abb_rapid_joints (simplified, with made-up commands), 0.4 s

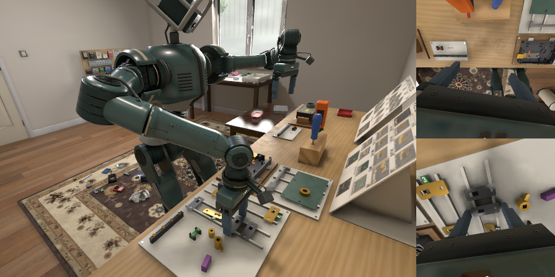R joints 93 48 -117 90 -88 65 -139, 488 -284 19, 0 0 -100, 1 -100 0, 68. L joints 89 55 -69 114 -82 109 -132, 401 237 246, -1 0 -100, -22 -98 0, 110. Torso joints 383. Base. Camera 699 -649 454, -57 71 -42, 79 61 -3
T_ROB_R: MoveAbsJ [92.9,48.3,-116.9,90.3,-87.7,65.4,-139.4], v10, fine, tool0;
T_ROB_R: g_MoveTo 67.6;
T_ROB_L: MoveAbsJ [88.9,54.8,-68.7,113.6,-81.7,109.3,-132.5], v10, fine, tool0;
T_ROB_L: g_MoveTo 110.0;
Set_torso [383.0];
Set_base [0.0,0.0,0.0];

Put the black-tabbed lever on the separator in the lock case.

T_ROB_R: MoveAbsJ [94.2,48.8,-116.5,91.1,-87.3,66.7,-139.3], v20, fine, tool0;
T_ROB_R: g_MoveTo 74.4;
Set_base [0.0,-0.1,0.0];
